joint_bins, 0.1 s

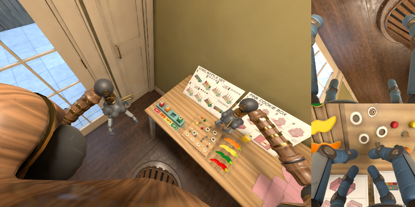R joints 75 53 -98 109 52 -95 21, 570 -362 133, 0 0 -100, 97 24 0, 38, tips 0 -29 178, 29 0 179, 0 28 179, -29 0 179. L joints -82 -52 77 147 58 -115 136, 365 339 268, -1 0 -100, 0 -100 0, 195, tips 0 110 179, 110 0 179, 0 -110 179, -110 0 179. Torso joints 522. Base. Camera 103 21 935, 53 16 -83, 29 -96 0

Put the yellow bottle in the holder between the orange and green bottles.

133 131 129 124 130 131 120 49 128 128 128 128 128 128 128 128 128 128 128 128 128 128 128 128 128 128 128 255 128 128 128 128 128 128 128 128 128 128 128 128 128 128 128 128
